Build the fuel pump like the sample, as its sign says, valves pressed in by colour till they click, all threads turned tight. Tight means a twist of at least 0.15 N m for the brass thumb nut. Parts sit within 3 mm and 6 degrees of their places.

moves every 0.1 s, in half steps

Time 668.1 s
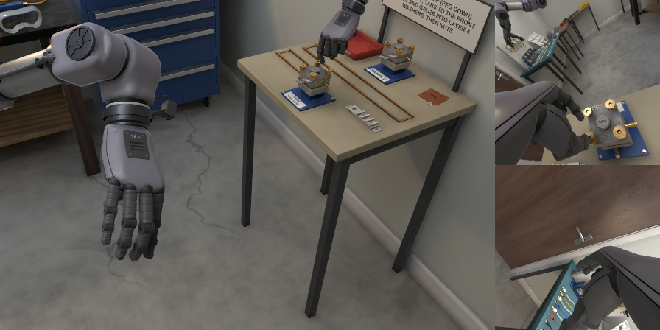C542 R456631356464587466556490418096t515488623i526605624m505606625r484606622l460602603e378603401 L559669550500600501567499574013t516473623i522434625m505456568r489460562l473462556e504587573

L490500495498422500500m500501505r500500503
L490500495498424500500i500499500l500500502
L490500495498424498500l500500501
L490500497500424498500
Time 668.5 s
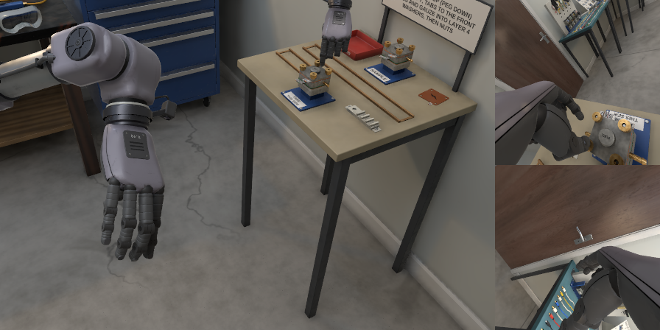C542 R456631356464587466556490418096t515488623i526605624m505606625r484606622l460602603e378603401 L556669548499600501512500599015t515475624i522433625m505457574r489460566l473462559e497577587

L490502499500424498500
L492502497500426498500
L492502497500430498500
L492502497500434498500
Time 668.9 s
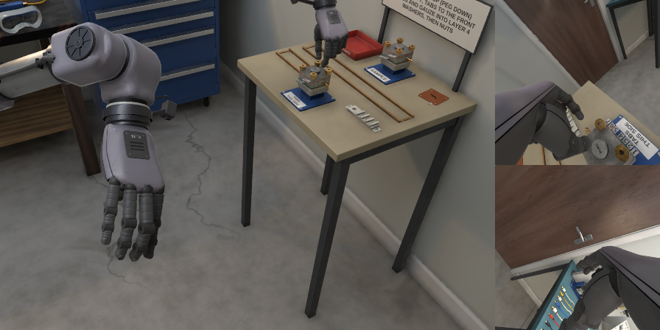C542 R456631356464587466556490418096t515488623i526605624m505606625r484606622l460602603e378603401 L554669548499600501460499592015t515475624i522433625m505457574r489460566l473462559e490568594

L492500497498438498500
L492500495498438498500
L492500497500438498500
L492500497502436496500
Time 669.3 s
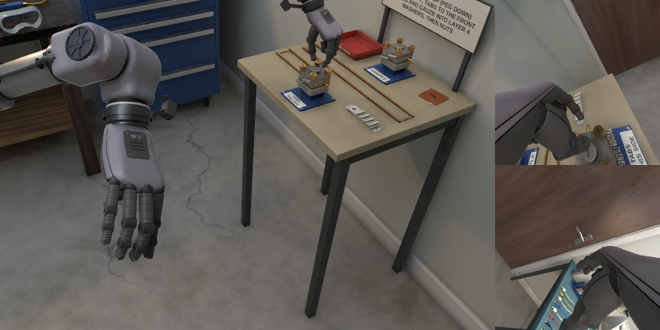C542 R456631356464587466556490418096t515488623i526605624m505606625r484606622l460602603e378603402 L552669547498600500424499565015t515475624i522433625m505457574r489460566l473462559e476574594

L492500495502430496500
L490504495500426498500
L492506495500428498500
L492512497500430498500
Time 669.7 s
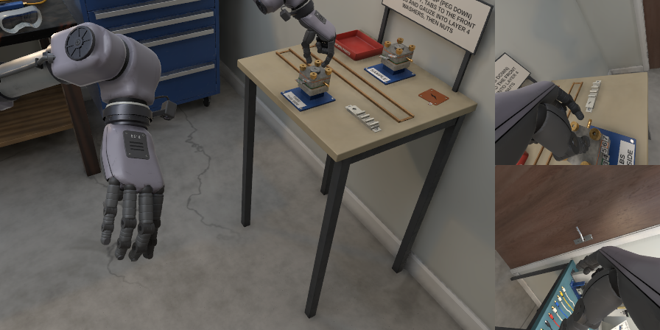C542 R456631356464587465556490418096t515488623i526605624m505606625r484606622l460602603e378603402 L550669546499600500404499526015t515475624i522433625m505457574r489460566l473462559e463584586

L490520495502434498500
L492522497502450500500
L496516496500470500500
L500508500500486500500
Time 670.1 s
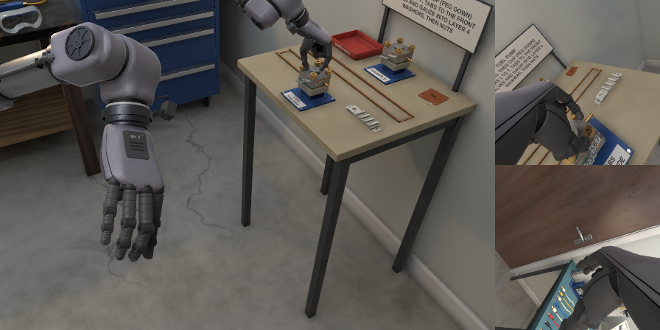C542 R456631356464587465556490418096t515488623i526605624m505606625r484606622l460602603e378603402 L548673545500600500401500484015t515475624i522433625m505457574r489460566l473462559e456594575

L500504500
hold
hold
L498512502
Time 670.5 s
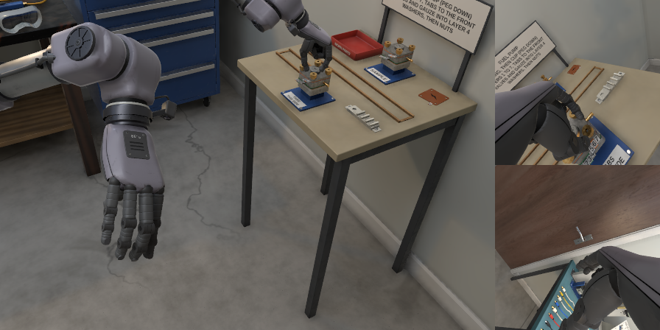C542 R456631356464587466556490418096t515488623i526605624m505606625r484606622l460602603e378603402 L548673545500600500402500481015t515475624i522433625m505457574r489460566l473462559e456595574

L498522502
L498524500
L500520498
hold
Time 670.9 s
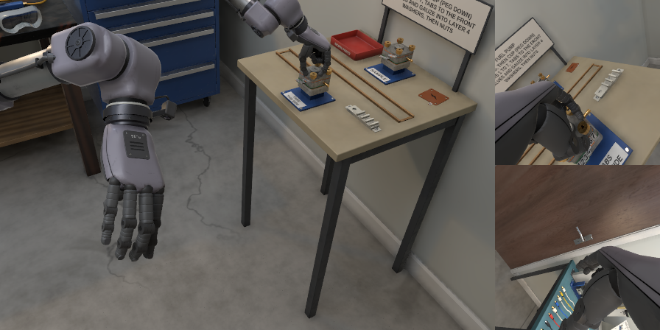C542 R456631356464587466556490418096t515488623i526605624m505606625r484606622l460602603e378603402 L548678545500600500402500482015t515475624i522433625m505457574r489460566l473462559e456597571

L500504500
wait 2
Li500501500
Lt500496500i500504500
hold
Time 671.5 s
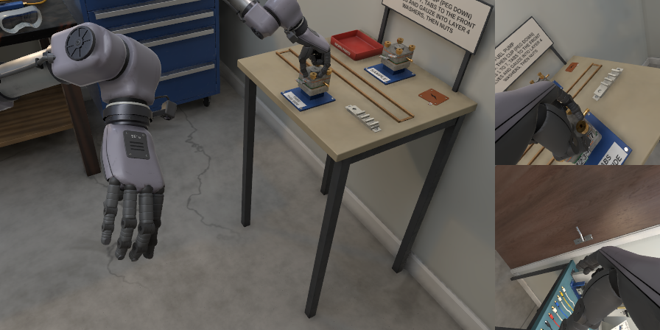C542 R456631356464587466556490418096t515488623i526605624m505606625r484606622l460602603e378603402 L548678545500600500402500482014t515474624i522434625m505457574r489460566l473462559e456597571

Li500504500
Lt500497500i500504500
Lt500497500i500504500
Li500500501
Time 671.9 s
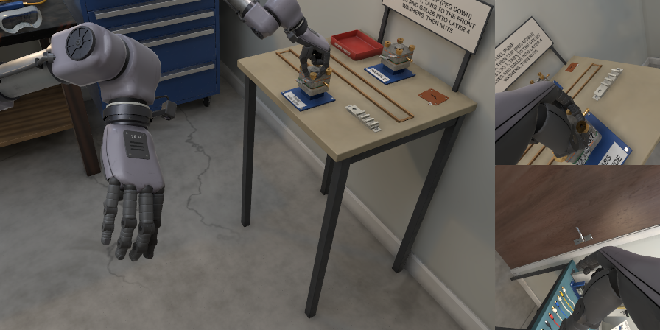C542 R456631356464587466556490418096t515488623i526605624m505606625r484606622l460602603e378603402 L548678545500600500402500482008t515470624i522437626m505457574r489460566l473462559e456597571

Lt500497501i500499500
Lt500497500
Lt502482494i498522492m500500499r500500499l500500499
Lt505463481i497540478m500500497r500500497l500500497
Lt506457474i496544470
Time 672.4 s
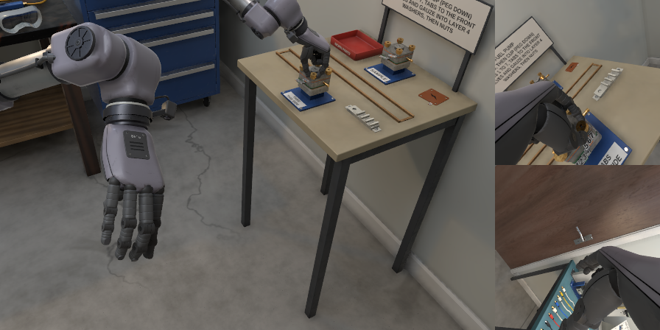C542 R456631356464587466556490418096t515488623i526605624m505606625r484606622l460602603e378603402 L548678545500600500402500482003t514466624i522440626m505457573r489460564l473462558e456597571

Lt507457473i496543469m500500497r500500497
Lt510453469i496548464m500500497r500500497l500500498
Lt512454468i496549462m500500497l500500498
Lt512455469i496550461m500500497r500500497l500500498
